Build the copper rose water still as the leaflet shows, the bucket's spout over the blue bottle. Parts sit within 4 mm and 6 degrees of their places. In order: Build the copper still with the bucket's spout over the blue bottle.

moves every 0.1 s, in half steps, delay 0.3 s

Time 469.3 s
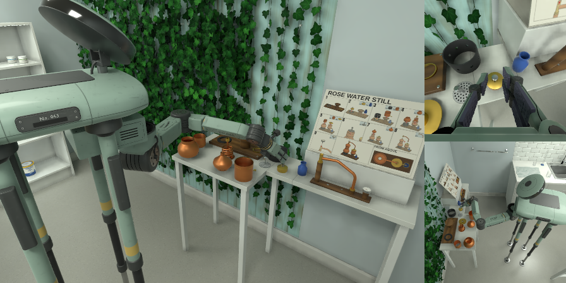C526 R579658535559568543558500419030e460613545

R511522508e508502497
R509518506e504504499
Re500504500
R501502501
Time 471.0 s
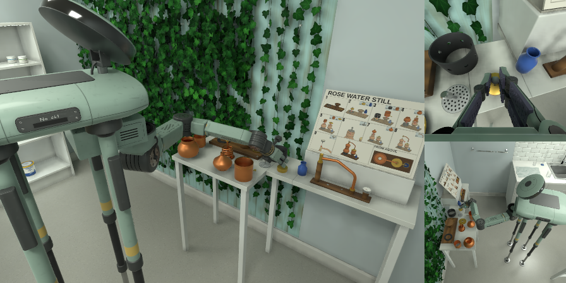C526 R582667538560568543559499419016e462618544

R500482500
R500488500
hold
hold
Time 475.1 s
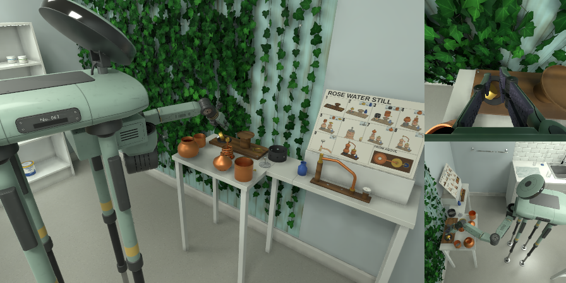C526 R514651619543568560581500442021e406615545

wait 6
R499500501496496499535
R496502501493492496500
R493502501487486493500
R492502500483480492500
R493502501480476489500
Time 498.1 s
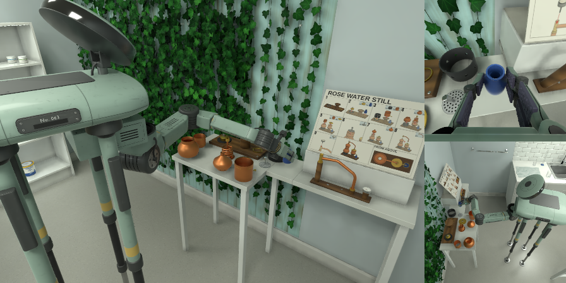C526 R585656537557561555570499428042e469606541

R443496570500462500500
R445500573501464501500
R450504577500464503500e487498504
R458510585500464500500e496500501
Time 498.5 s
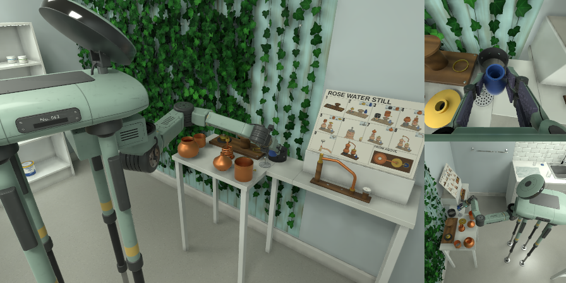C526 R570653550540561568586499449042e463604544

R468514589500466500500
R484522585500472500500
R502526572500478500500
R512526548
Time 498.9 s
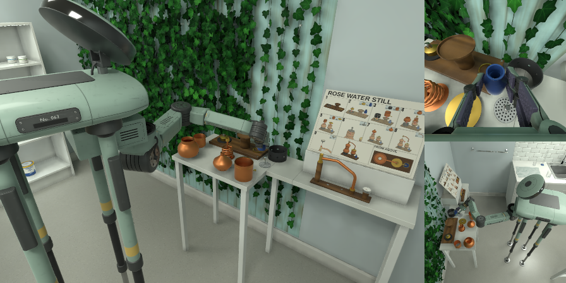C526 R560654566521561576597500474042e461604544

R513522530503496500500
R507514513
R504506501500500500500
hold
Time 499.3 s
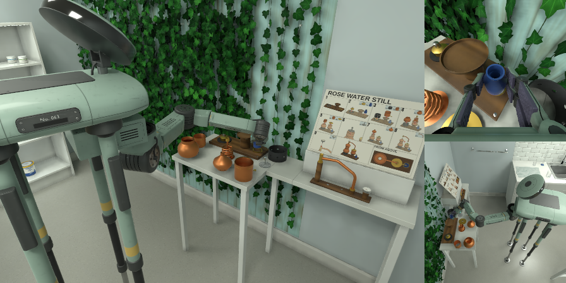C526 R558659582507562578600500490042e464608543

R500498500
hold
hold
hold
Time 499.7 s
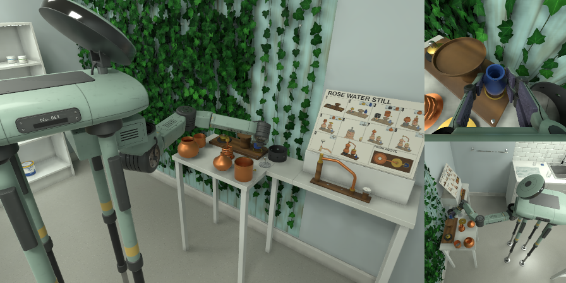C526 R559661583507561579600500491042e466609543

R500506500
R499514499
R499518499
R500518500
R500516500
R500514500
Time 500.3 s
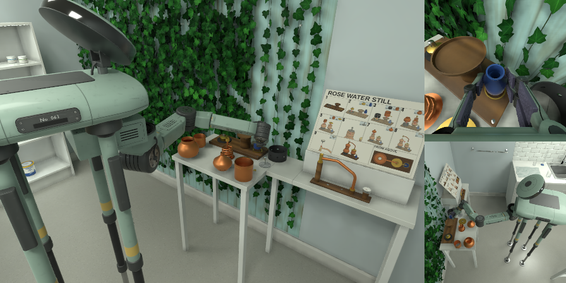C526 R559662583507561579600500491042e466610543

hold
R500502500
hold
hold
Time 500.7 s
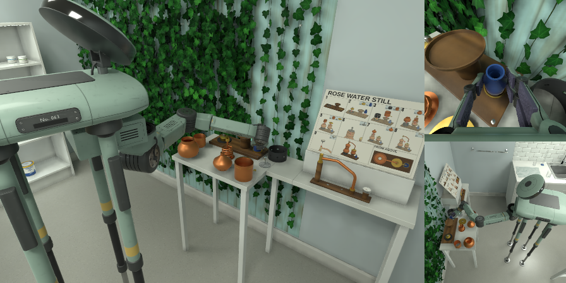C526 R559666583507561579600500491042e466612543

R500500500500500500510
hold
hold
hold
hold
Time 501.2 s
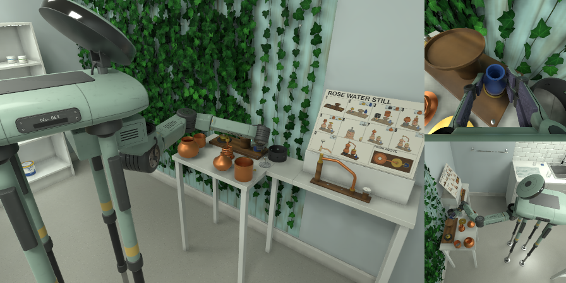C526 R559666583507561579600500491045e466612543

hold
R500494494
R498482487
R498470482500502500500
R498462479500504500500
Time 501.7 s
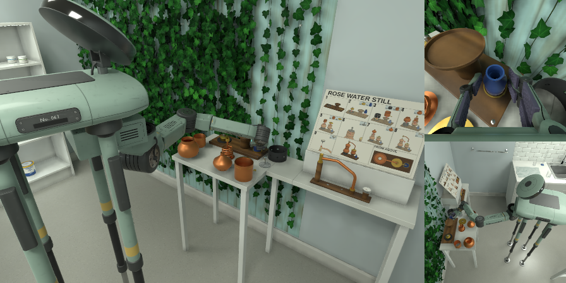C526 R559666583507561579600500491053e466612543

R501460479500512500500
R506464483500524500500
R510468487500532500500
R515472490500536500500
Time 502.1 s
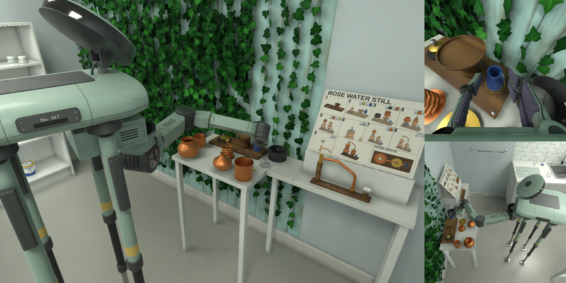C526 R559659579509561579599500488053e465609543

R518480490500538500500
R520484489499538499500
R521488487499536499540
R524490487500538500540
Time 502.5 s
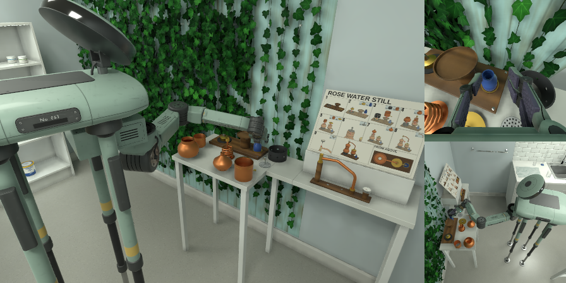C526 R561653576528561574594500465053e457604546

R525496488500538500540
R524500490500538500540
R524506490500538500540
R524508490499538499533e480500503
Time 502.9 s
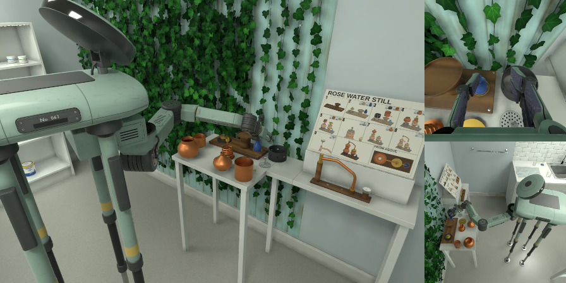C526 R566650574547561564580500440064e449603547

R524510490499536499500
R521514490500538500500
R520518491500538500500
R520522494500538500500
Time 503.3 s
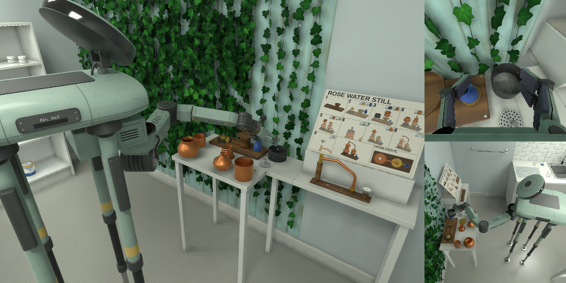C526 R572652571563561548561500421099e444604548

R517526494499536499500
R516530496499534499500
R513528498500526500500
R513528501500514500500
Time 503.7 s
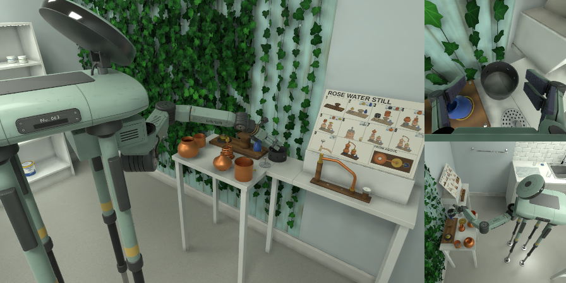C526 R576656570573561529537500407110e442605548

R511520500e513506498
R506510500
hold
hold
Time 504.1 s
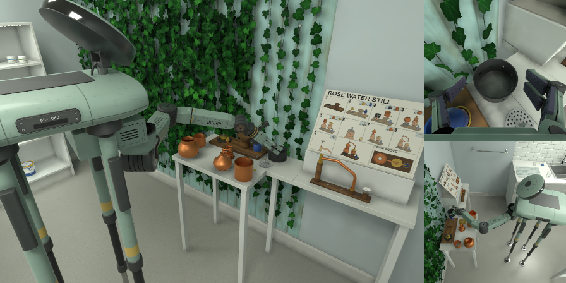C526 R579662570577561517522499402110e443607548

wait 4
R507512501500502500500
R517526503
R524534504
R524534504
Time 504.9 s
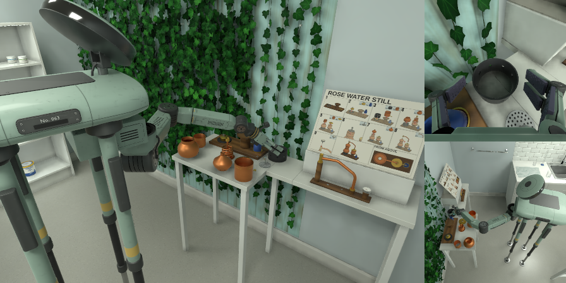C526 R579662570577561517522500402110e444607548

R518532504
R516524504
R509512503
hold
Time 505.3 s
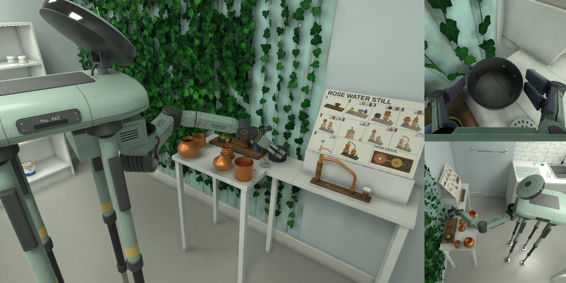C526 R584668570577561516521499402110e449611548

hold
R500500500
hold
R500500500500500500481
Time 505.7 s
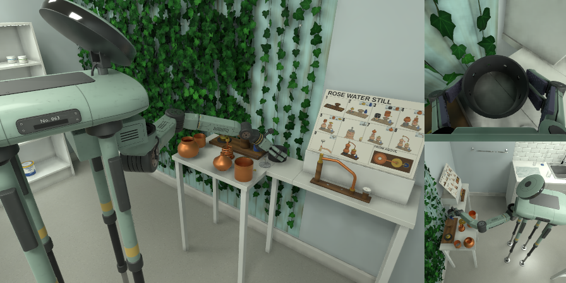C526 R586672571577561517521500402110e451614547

hold
hold
hold
hold
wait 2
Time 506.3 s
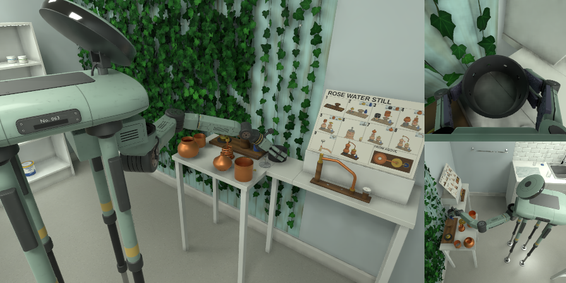C526 R586672571577561517521500402099e451614547

hold
R500496500
R500490500
R500482500
R500480500
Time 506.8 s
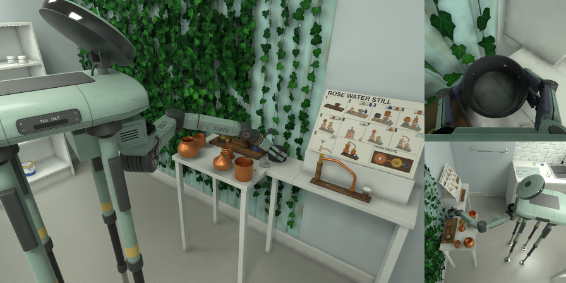C526 R586672571577561517521500402099e451614547

R500486500
R500492500
hold
hold
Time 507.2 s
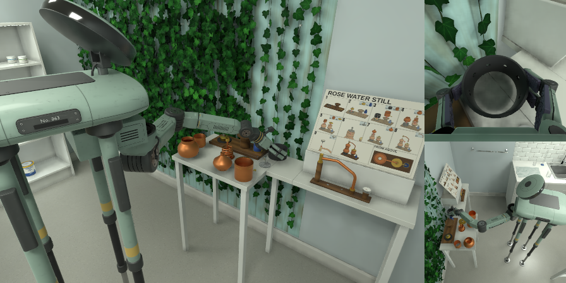C526 R586669571577561517521500402099e451612547

hold
R500484500
R497464503500498500500
R490438507500492500500
R479420516500488500500
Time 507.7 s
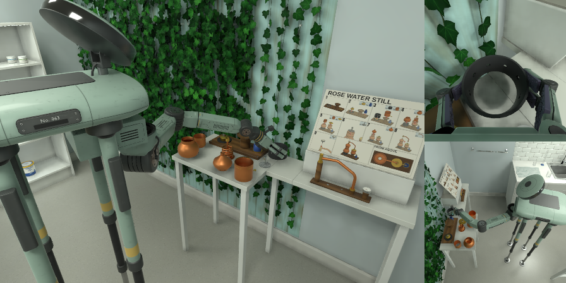C526 R586668571577561517521500402099e451612547

R461414529501484501500
R445418541500480500500
R431430553500478500500
R423446559500476500500e441454498
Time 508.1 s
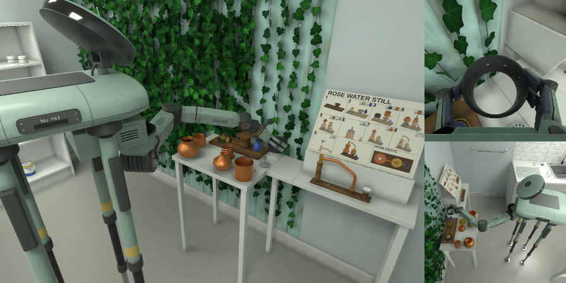C526 R583656573576561521526500404099e448605548

R417460564500474500500e439460496
R411470567500474500500e441470495
R409480570500472500500
R409488570500472500500
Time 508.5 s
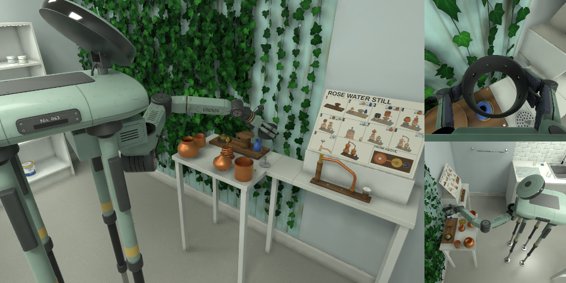C526 R569641583572561533542500409099e436594547

R409496567500472500500
R409504567500472500500
R410512569500474500500e455496492
R411522567499476501500
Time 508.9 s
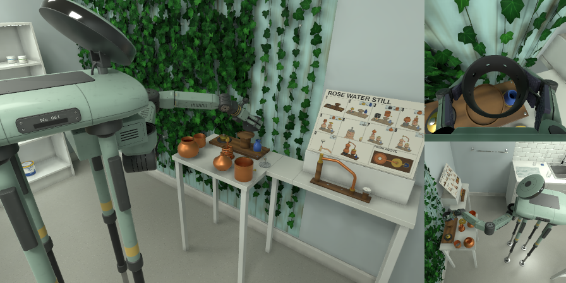C526 R550636597564561547559500419099e423589546

R411532567501478501500
R417546562501480501500
R437556547500482500500
R459562530500486500500
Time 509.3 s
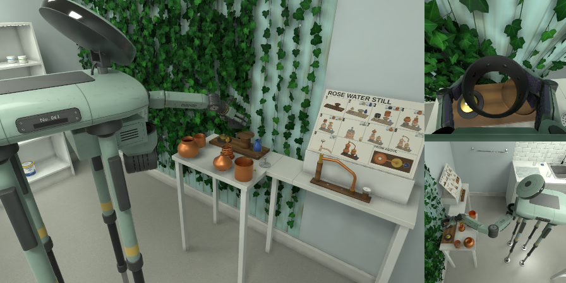C526 R530639611554561558573500432099e413589544

R479564516e499538507
R493560504500498500500e500534506
R499550499e503532506
R501538499e504524504
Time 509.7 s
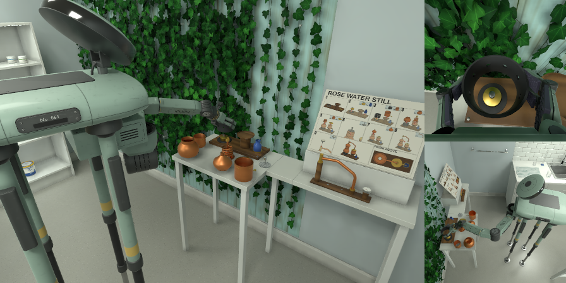C526 R516650621546561564581500442099e407597544

R500522500
hold
hold
hold
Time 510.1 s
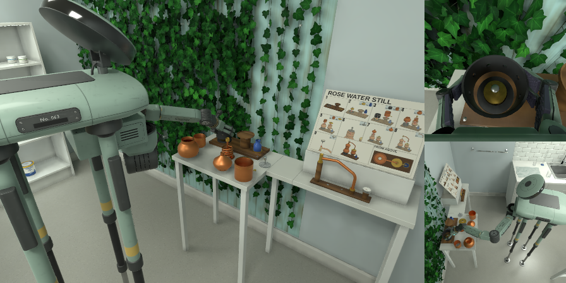C526 R515661622545561565582500443099e407603545

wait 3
R500508497
R500518497
R500524497
R500520500
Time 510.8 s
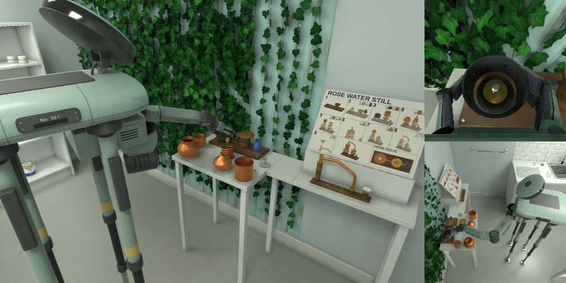C526 R515662622545561565582500443099e407604545

hold
R500502500
hold
hold
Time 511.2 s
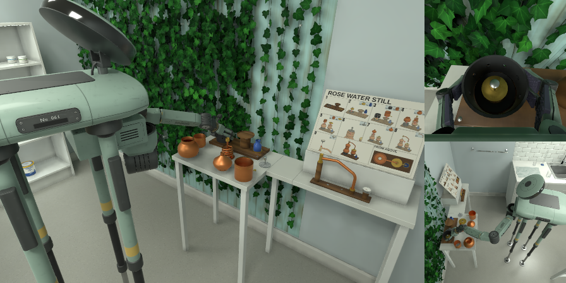C526 R515667622545561565582500443099e407607545

R500500500500500500511
hold
hold
hold
hold
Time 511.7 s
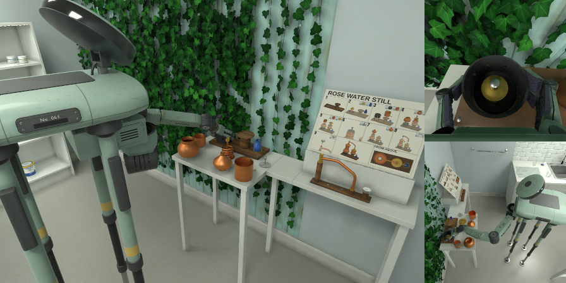C526 R515667622545561565582500443101e407607545

hold
R496494496
R491482489
R486468483
R486458477
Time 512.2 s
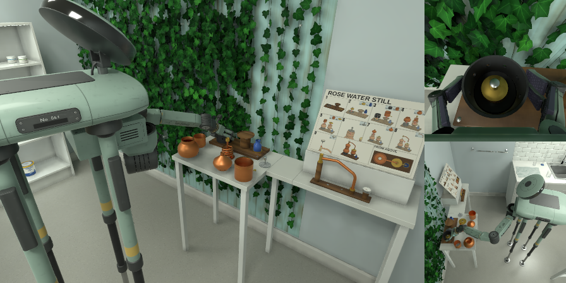C526 R515667622545561565582500443110e407607545

R486450475e480458489
R490444470497498500500e484450487
R494442458
R501442434497496503500
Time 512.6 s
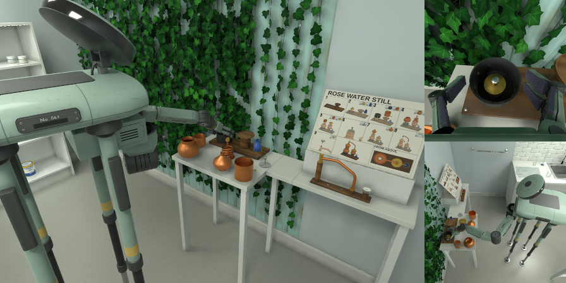C526 R512660617545561565582500443110e403603544

R505450415496496504490
R510462404496496504500e500456489
R515472397494494503500e510460493
R517482394494494503500e520466497
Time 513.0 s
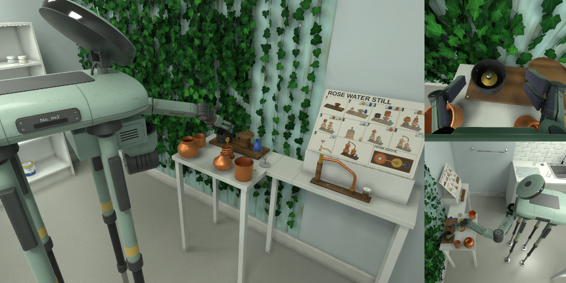C526 R511647606543562565583500445110e400593541

R520490391494494503500e525478503
R520496391494494503500e530508512
R520498394493494504500e540516517
R522504389493494504500e555500515
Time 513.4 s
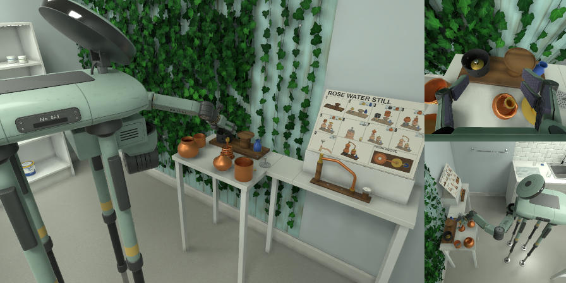C526 R515642584540565564585499448100e401585539

R522506392496492504500
R524510389496492504500
R525514392493494504500
R525518392493494504500
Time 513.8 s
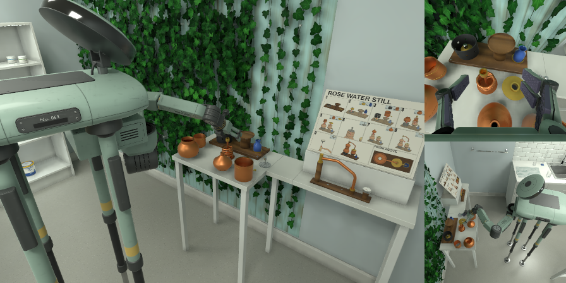C526 R519641561535569563588499452100e409586542

R525522395494494503500
R526528397496496504500
R525532412497496503500e599504493
R523536433e583510492
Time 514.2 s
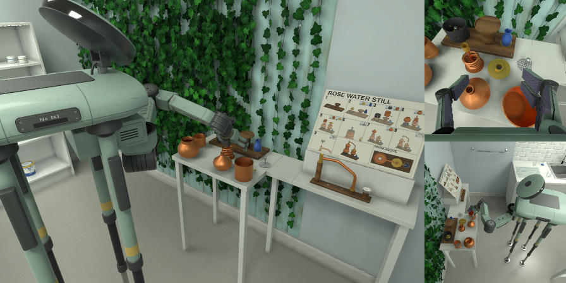C526 R525644538531572562590500456100e426584544

R519538460497498500500e559518494
R513536487
R506524503499500501500
R503512503
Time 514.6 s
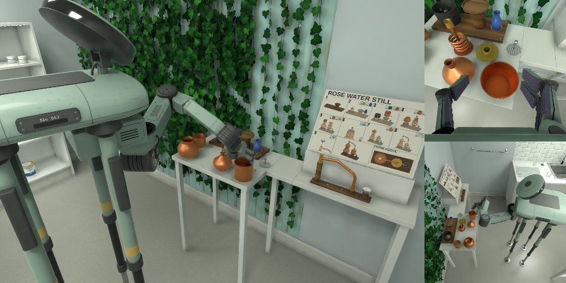C526 R530652521528573562591500458100e447585544

hold
hold
hold
hold
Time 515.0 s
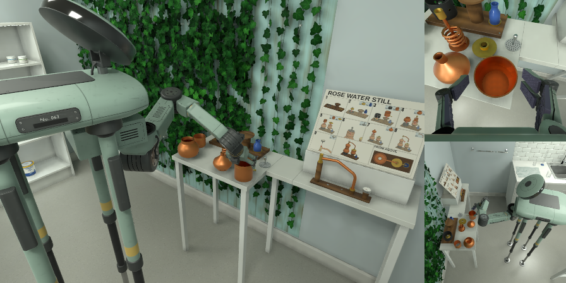C526 R531656521527574562591500459100e451588544

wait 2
R504512507
R506526514
R509536517499502499500
R509536517
R507530515
R506524511500500500500
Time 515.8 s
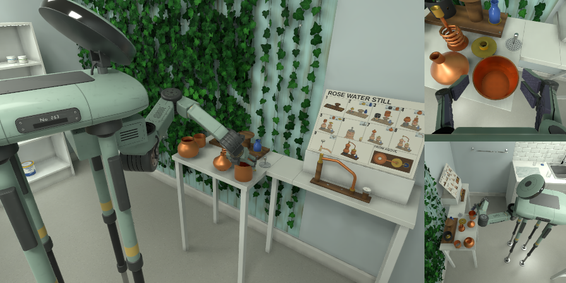C526 R532659522527574561591500459100e451589544

R503514506
hold
R500500500
R500500500500500500481
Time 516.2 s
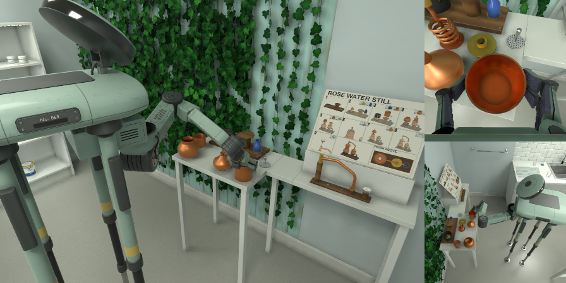C526 R534666526528574561591500458100e451593545

hold
hold
hold
hold
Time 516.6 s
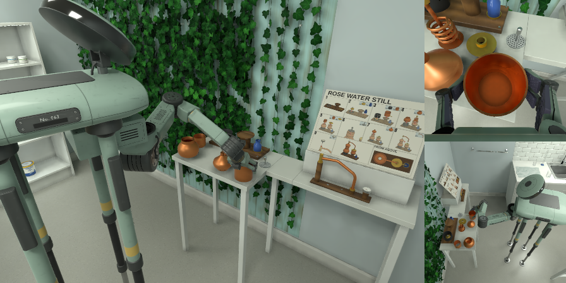C526 R534666526528574561591500458099e451594545

hold
R500498500500500500491
R500492500
R500486500
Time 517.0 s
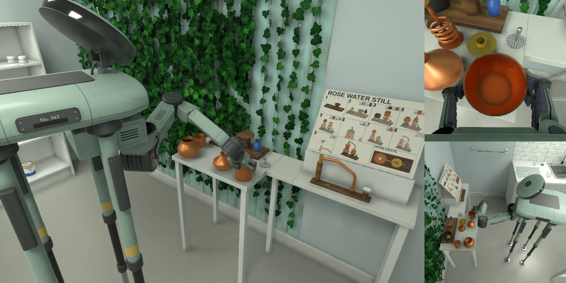C526 R534666526528574561591500458089e451594545

R500482500
R500482500
R500486500
hold
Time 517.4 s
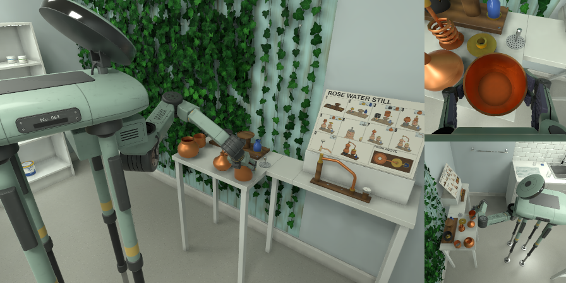C526 R534665526528574561591500458089e451593545

hold
hold
R500486503500502500500
R501470507500506500500
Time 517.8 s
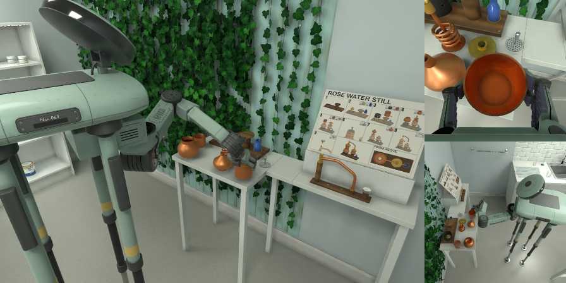C526 R534662526528574561591500458089e450592545

R503454525500514500500
R507448547500522500500
R510448561500530500500
R512454568500534500500
R512460568500536497500e411492497
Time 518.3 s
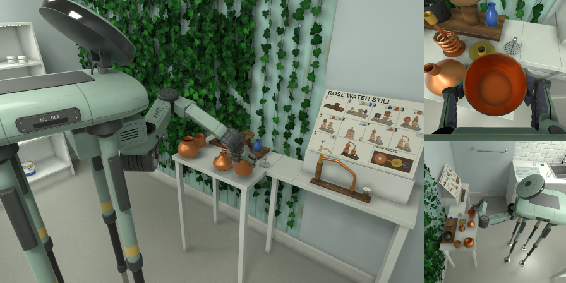C526 R534657528531574559589500453089e445588545

R512466568500538497500
R510470561500538500500
R510472561500536500500
R510474558501536499500
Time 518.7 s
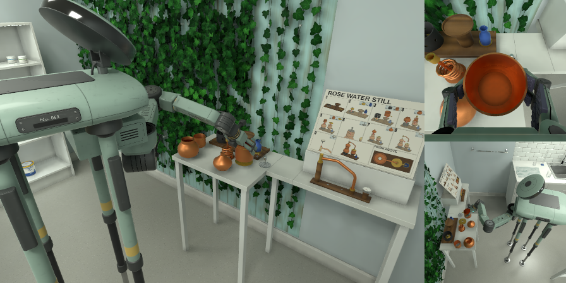C526 R536647542544575550575500434089e426585545

R509476559501536499500
R510478561501536499500
R510478561501536499500
R510480561500536500500
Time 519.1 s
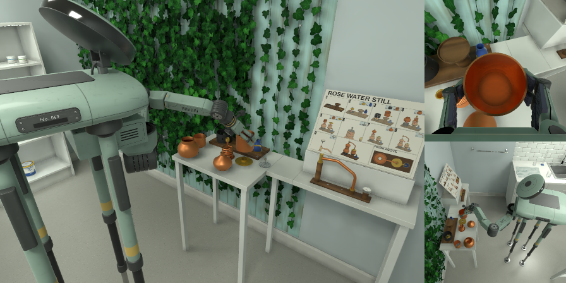C526 R538641555556575536554500416089e414587544

R509482562500536500500
R510482566501536499500
R511484569501536499500
R511486575501536499500
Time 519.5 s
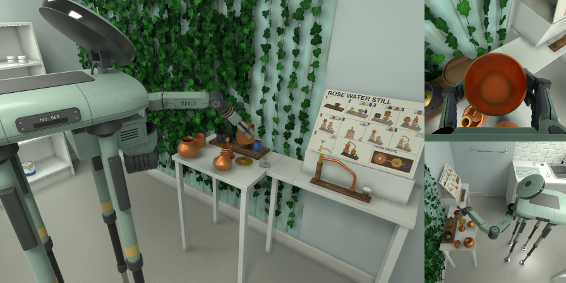C526 R540636569564575519529500404089e412593545

R512490579503536500500
R512502573503530500500
R510514561501522499500
R506524537501514499500
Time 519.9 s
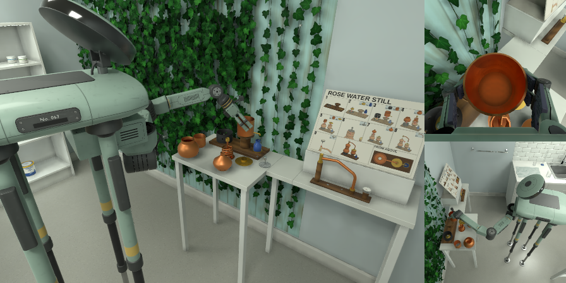C526 R542633584567574501502499400089e419603548

R503528517
R500518506
R499504501501500501500
hold
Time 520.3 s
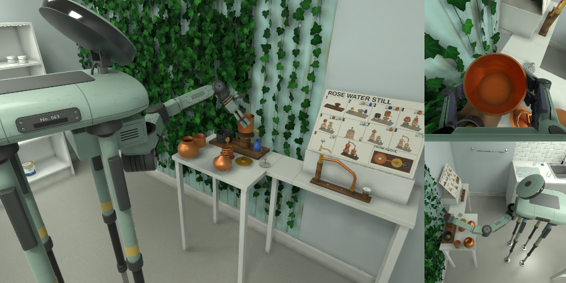C526 R544636597567574488484499401089e433608549

hold
hold
hold
hold
